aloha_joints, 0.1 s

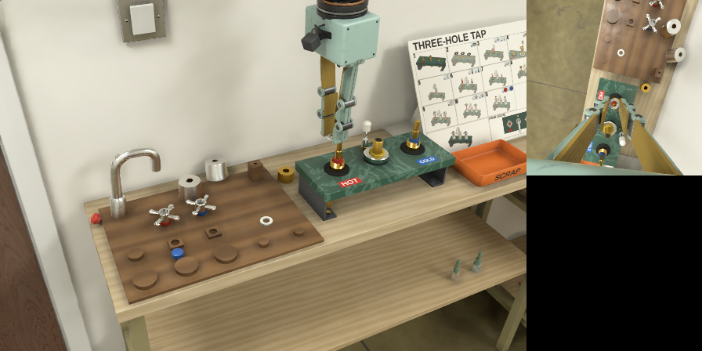R joints -11 71 35 0 73 6, 1114 209 185, 3 0 -100, -9 100 0, 26. Torso joints 212. Camera 588 -576 720, 35 74 -57, 91 -42 1
[-0.192, 1.233, 0.608, -0.007, 1.267, 0.101, 0.15, 0.212]

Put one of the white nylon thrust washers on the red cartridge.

[-0.195, 1.296, 0.461, -0.006, 1.338, 0.089, 0.08, 0.212]
